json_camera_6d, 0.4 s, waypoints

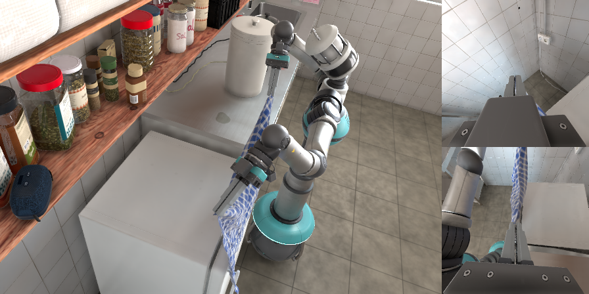R 185 -200 1236, -19 98 8, -95 -20 24, 2. L -3 154 820, -61 78 -12, -64 -40 66, 2. Camera 1926, 12 -73 -67
{"right": {"position": [0.185, -0.200, 1.236], "rotation": [-0.251, 0.031, -0.967, -0.949, -0.203, 0.240], "gripper": 0.002}, "left": {"position": [-0.003, 0.154, 0.820], "rotation": [-0.465, -0.482, -0.742, -0.637, -0.400, 0.659], "gripper": 0.002}}

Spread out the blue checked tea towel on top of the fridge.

{"right": {"position": [0.093, -0.202, 1.278], "rotation": [-0.246, 0.009, -0.969, -0.939, -0.249, 0.236], "gripper": 0.000}, "left": {"position": [-0.095, 0.152, 0.862], "rotation": [-0.428, -0.529, -0.733, -0.624, -0.414, 0.663], "gripper": 0.000}}
